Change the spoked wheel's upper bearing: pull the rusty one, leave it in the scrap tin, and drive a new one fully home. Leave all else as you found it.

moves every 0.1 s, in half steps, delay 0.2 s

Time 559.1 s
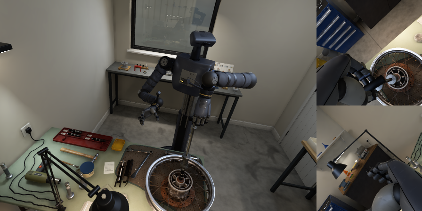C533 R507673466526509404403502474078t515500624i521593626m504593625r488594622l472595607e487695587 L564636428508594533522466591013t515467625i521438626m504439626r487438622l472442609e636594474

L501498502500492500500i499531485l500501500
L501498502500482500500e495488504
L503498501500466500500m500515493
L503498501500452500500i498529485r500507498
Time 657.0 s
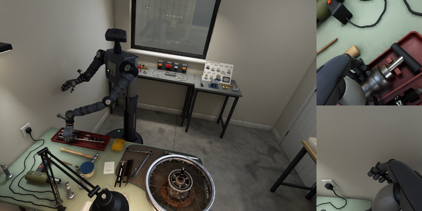C533 R319707590481557420403500523078t515500624i521593626m504593625r488594622l472595607e326718687 L341783524505595530517470594039t515478624i521422625m504426625r487426622l473428609e415710564

L532504494488498502500
L546504493482498502500e566534495
L558504491478500503500i500502500
L566502491478500503500i500504500m499497500
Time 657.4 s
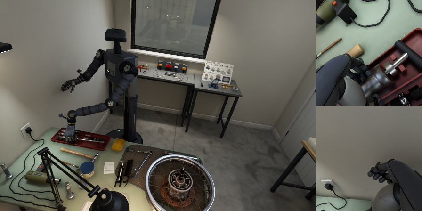C533 R319707590481557420403500523078t515500624i521593626m504593625r488594622l472595607e326718687 L345784523504597523517477596040t515478623i521422625m505425625r487426622l473428609e420713564

L571500491482500504500t499500501i500500501m499500500l500498500
L574500488486500503500t500488499i500504500m499504499r500502499
L579502484490498501500t498477495i500509498m500508498r500503499
L583502483492498501500t498470492i500513497m500509498r500504499
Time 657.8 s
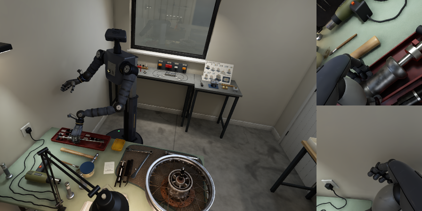C533 R319707590481557420403500523078t515500624i521593626m504593625r488594622l472595607e326718687 L359784521501600509517491598043t519481624i521424626m504422625r487425622l473427609e438721564

L584502479491500499500t494502500i500499500m500501500r500499500l500498500
L582502479492500501500t492504500i500498501m500502501e578494489
L577502483494500500500t490505500m500504500
L570502487t489503500
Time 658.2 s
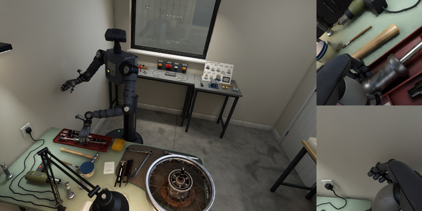C533 R319707590481557420403500523078t515500624i521593626m504593625r488594622l472595607e326718687 L374784518500600503517497599037t522477624i521427625m504424625r487428621l473425609e455723563

L558504489497500499500t488502500m500503500
L546504491t487501500
L540504493497500497500t484500500m500502500
L539506491t481501499m500502499
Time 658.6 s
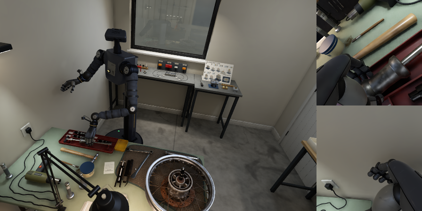C533 R319707590481557420403500523078t515500624i521593626m504593625r488594622l472595607e326718687 L386784516498600501517499599039t524481625i521426626m504426626r487426621l473424609e468721562

L537506492t480501499
R509496497 L537506492t475504498i500497500m500498499r500496501l500496500
L535506491t471506498i500496500m500496500r500495501l500495500
L533506491t468506498i500496500m500495500r500496500
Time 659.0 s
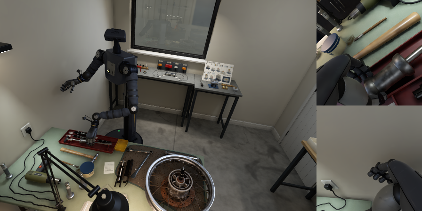C533 R318707590481557420403501524078t515500624i521593626m504593625r488594622l472595607e326718687 L388783516498600500516500599040t531481624i521425626m504427625r487426621l473424609e471721562

Lt466506497
L530506494t465506497i500499500
L530498494t465506497
R509496501 L532488496t464506497i500501500
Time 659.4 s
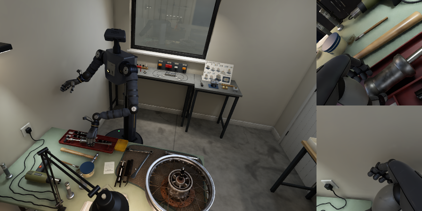C533 R318707589481557420403501523078t515500624i521593626m504593625r488594622l472595607e326718687 L388783516498600500515500599046t530483624i521421626m504422625r487422621l473419609e471721562

R507496502 L532470494t464505496
L508450497t497497499
R497502503 L496438499t515496503
L490428501500502500500t518496504e508482479
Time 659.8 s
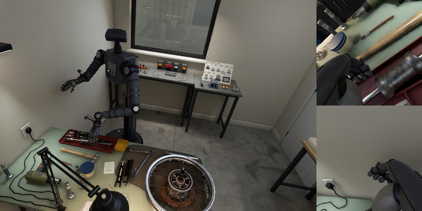C533 R320706589481557420403500523078t515500624i521593626m504593625r488594622l472595607e326718687 L393779515500600500515500599052t495489621i521422626m504422625r487421621l473419609e474720562

L492424503t513497502
L501426502
L504434499
R502498499 L503446497
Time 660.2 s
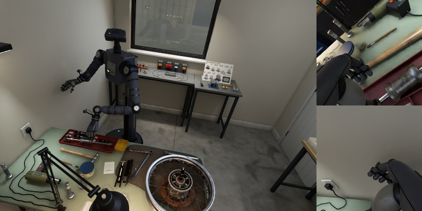C533 R318707590481557420403500523078t515500624i521593626m504593625r488594622l472595607e326718687 L391763515500600500517500599048t514485624i521422626m504422625r487421621l473419609e476716557

R499500498 L502464499
R499500498 L500478500
L500488500
hold
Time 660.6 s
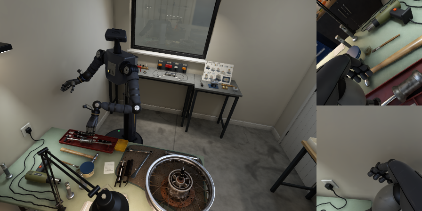C533 R319707590481557420403500523078t515500624i521593626m504593625r488594622l472595607e326718687 L392753515499600500517500599048t515485624i521422626m504422625r487421621l473419609e476714555

hold
hold
hold
hold
L499502498
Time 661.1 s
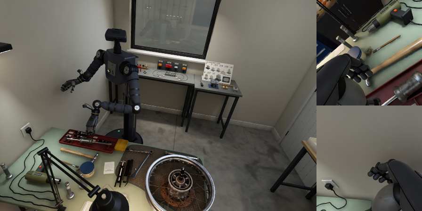C533 R319707590481557420403500523078t515500624i521593626m504593625r488594622l472595607e326718687 L392752515499600500517500599048t515485624i521422626m504422625r487421621l473419609e476714554

L499504496
hold
hold
L498500501
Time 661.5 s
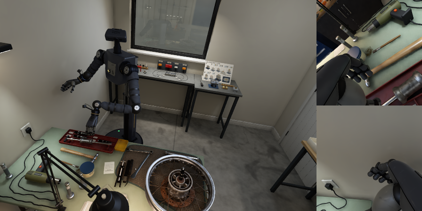C533 R319707589481557420403500523078t515500624i521593626m504593625r488594622l472595607e326718687 L392752514500600500517500599048t515485624i521422626m504422625r487421621l473419609e476714554

L494504502
L489512504500498500500
L478524505500496500500
L468534506500496500500
L460542511500494500500
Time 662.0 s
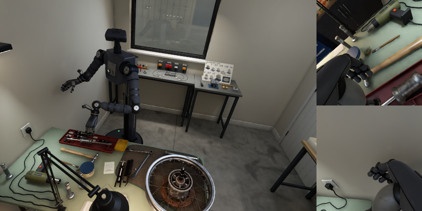C533 R319707590481557420403500523078t515500624i521593626m504593625r488594622l472595607e326718687 L390753515499600500516500599048t515485624i521422626m504422625r487421621l473419609e474715555

L455546511500492500500e451518512
L457544510500494500500
L465538509498496501500
L475526506498496501500
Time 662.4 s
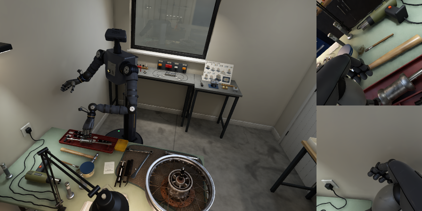C533 R319707590481557420403500523078t515500624i521593626m504593625r488594622l472595607e326718687 L382762517500600500512500599048t515485624i521422626m504422625r487421621l473419609e465719558

L487516504
L494508502
hold
hold
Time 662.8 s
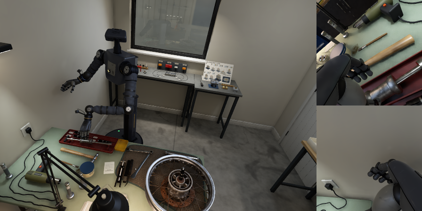C533 R319707590481557420403500523078t515500624i521593626m504593625r488594622l472595607e326718687 L376769518500600500509500600048t515485624i521422626m504422625r487421621l473419609e459721560

hold
L500504500
L500512500
L500522500501498502500
L500530500
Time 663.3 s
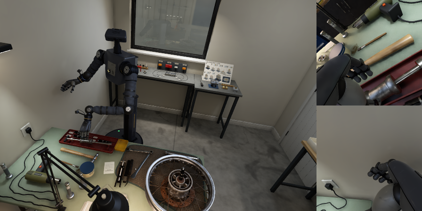C533 R319707590481557420403500523078t515500624i521593626m504593625r488594622l472595607e326718687 L376770518500600500509500600048t515485624i521422626m504422625r487421621l473419609e458721560

L499536498501498502500
L499540498501498502500
L499536498501498502500
L500532500
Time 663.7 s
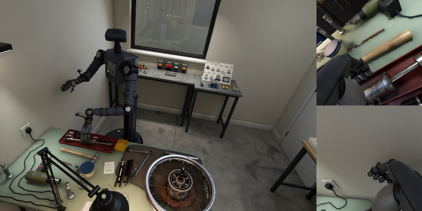C533 R319707590481557420403500523078t515500624i521593626m504593625r488594622l472595607e326718687 L376777518498600500508500600048t515485624i521422626m504422625r487421621l473419609e458722562

L500524500500498500500
L500518500
L500512500
L500508500
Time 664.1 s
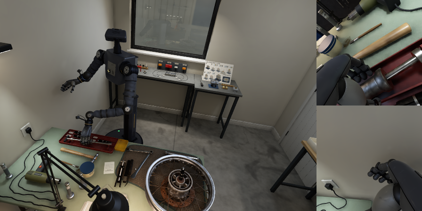C533 R319707590481557420403500523078t515500624i521593626m504593625r488594622l472595607e326718687 L376784518498600501506500600048t515485624i521422626m504422625r487421621l473419609e456723564

hold
hold
Lt500496500i500505500m500504500r500504500l499505500
Lt500488500i500513500m500512500r500512500l499513500
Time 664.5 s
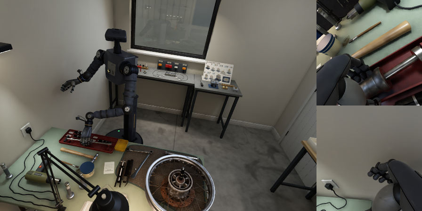C533 R319707590481557420403500523078t515500624i521593626m504593625r488594622l472595607e326718687 L376785518498600500506500600048t515485624i521422626m504422625r487421621l473419609e456724564

Li500513499l500513500
Lt500499500i500507499m500510500r500510500l500506500
Lt501494499i500504499m500501500r500501500l501501500
Lt502476494i499511497m500503498r500502499l500501500
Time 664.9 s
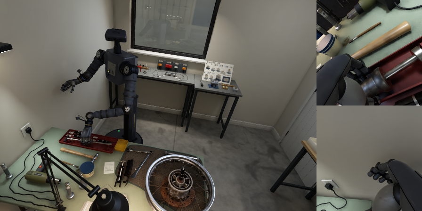C533 R319707590481557420403500523078t515500624i521593626m504593625r488594622l472595607e326718687 L376785518498600500506500600036t515482625i521431626m504431626r487431622l472428609e456724564

Lt504458486i499519494m500507497r500504499l500502500
Lt506447476i499527490m501512495r501506498
Lt506448476
Lt506447475i499529489m501515495r501507498l500504500
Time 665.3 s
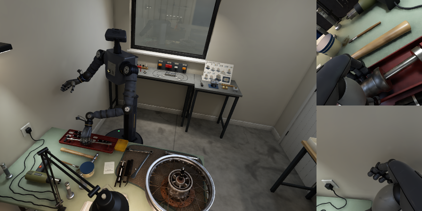C533 R319707590481557420403500523078t515500624i521593626m504593625r488594622l472595607e326718687 L376785518498600501507499600034t515481625i521432625m504432625r487431622l472427609e456724564

Lt506448476i498528489m500514495r500506499
Lt504453480i498525491m500512496r500505499
Lt503460486i498520494m500509497r500503499
Lt503468490i501516496m500507498l501503500
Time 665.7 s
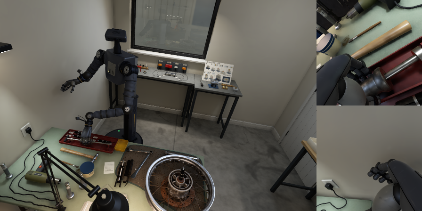C533 R319707589481557420403500523078t515500624i521593626m504593625r488594622l472595607e326718687 L376785518498600501506499600033t515481625i520433625m504433625r488432622l472428609e456723564

Lt502474493i499512497m500505499r500502500l500502500
L501498502t501476494i499511497r500501500
L501496502499500498500t501477494m500505498l500502500
L504494501498500494500t501476494r500503499
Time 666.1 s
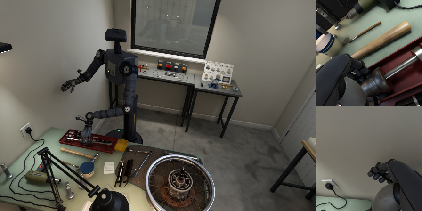C533 R319707589481557420403500523078t515500624i521593626m504593625r488594622l472595607e326718687 L376785518498600501506499600034t515481625i521433626m504432626r487431622l472428609e456723564

L509490501498500494500t502467490i500517495m500508497r500504499e501494491
L517486501498500494500t503459485i499522493m500510496r500505499
L525484500498500494500t504458483i499525491m500513495r501506498l500503500
L529482499498500494500t504458482i499526490r501507498
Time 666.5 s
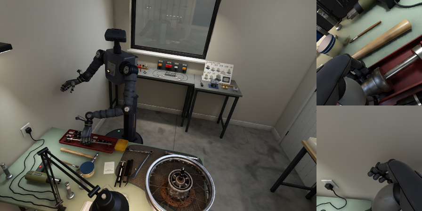C533 R318707589481557420403500523078t515500624i521593626m504593625r488594622l472595607e326718687 L377785518502600500507499600031t515478624i522432626m504432626r487431622l472428609e456723563

L531480498499498496500
L533480498499498496500t503460483i498524491r500506498l500503499
L532472496499500496500t502462485i497522492m501511496l500503499
L525472494499502496500t501465487i497520493m501510496r500505499
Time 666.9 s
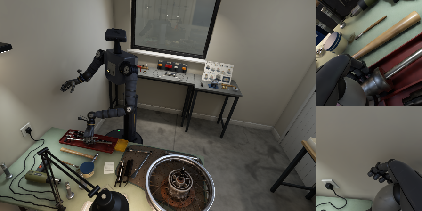C533 R319707589481557420403500523078t515500624i521593626m504593625r488594622l472595607e326718687 L384783517505600500507500600030t516478625i523433626m504433625r488432622l472429610e460722563

L520480491501502496500t501468489i499518494m500508497r500504499
L513488489501504497500t501471491i499517495
L506490485500508500500t501472491i499516495m500507497
L500492487501508502500t501474493i499515496r501503499
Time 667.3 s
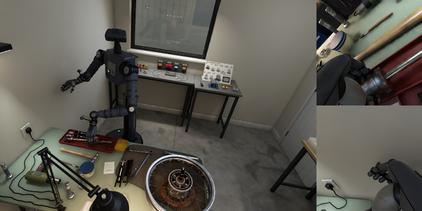C533 R319707589481557420403500523078t515500624i521593626m504593625r488594622l472595607e326718687 L389781516508600500509500600031t515479625i521433626m504433625r487432622l472429609e466721561

L499494490499504504500m501506498
L500500494500502506500t501471491i500516495m501507497
L500504500503502508500t501469491
L500504500501500508500t501468490i499517494l500502500
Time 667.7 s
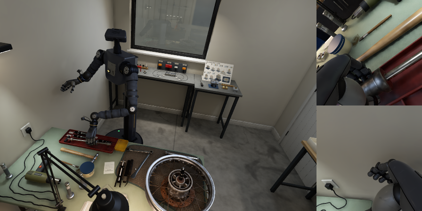C533 R319707589481558420403500523078t515500624i521593626m504593625r488594622l472595607e326718687 L389781513506600499514500599031t515480625i521434626m504433625r488432622l472429609e468720560

L501502502500500506500t501466489i499518494m500508497r500504499
L501500502501500504500t502465488
L501498504501498504500i499519494m500509497
hold
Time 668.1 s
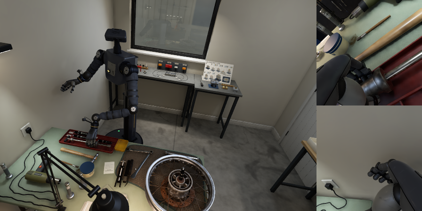C533 R319707589481558420403500523078t515500624i521593626m504593625r488594622l472595607e326718687 L389784512501600500515500599031t515479625i522434626m504433625r488432622l472429609e469720561

hold
hold
L505492503t502467489i499518494
L509492503
L520490502
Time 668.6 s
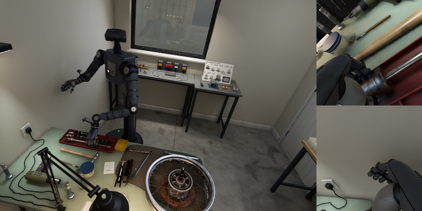C533 R319707589481558420403500523078t515500624i521593626m504593625r488594622l472595607e326718687 L389785513499600501515500599031t515479625i522433626m504433626r488432622l472429609e470720561

L527490499500500500500t502468490m500508497
L535490497e529488492
L537490496e531486492
L535490497e530488496
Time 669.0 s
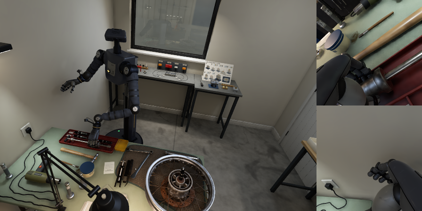C533 R319707589481558420403500523078t515500624i521593626m504593625r488594622l472595607e326718687 L394785512500600501515499599031t515479625i522433626m504433626r488432622l472429609e473720561

L533490498e527490498
L527490498e522490497
L525490498e520490496
L519490500e516492497
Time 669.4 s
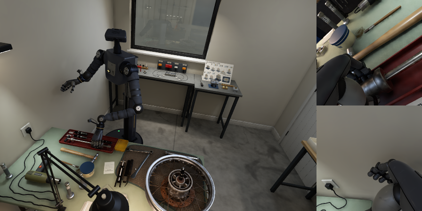C533 R319707589481558420403500523078t515500624i521593626m504593625r488594622l472595607e326718687 L401785511500600501515499599031t515479625i522433626m504433626r488432622l472429609e480717560

L515490499e509494497
L509490501t501469490i499517494e506496498
L506498500t501476494i499513496m500506498r500503499l500502500e504498499
Lt500492499i500504499m500502499r500501500l500501500
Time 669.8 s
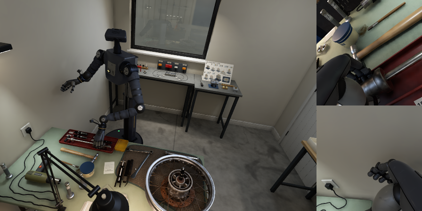C533 R319707589481558420403500523078t515500624i521593626m504593625r488594622l472595607e326718687 L405784510500600501515500599031t515479625i522433626m504433626r488432622l472429609e484715560

Lt500501500i500499500m500499500r500499500l500499500
Lt500502500i500497500m500497500r500497500l500497500
Lt500502500i500496500m500496500r500496500l500496500
Lt500503500i500496500m500495500r500495500l500495500
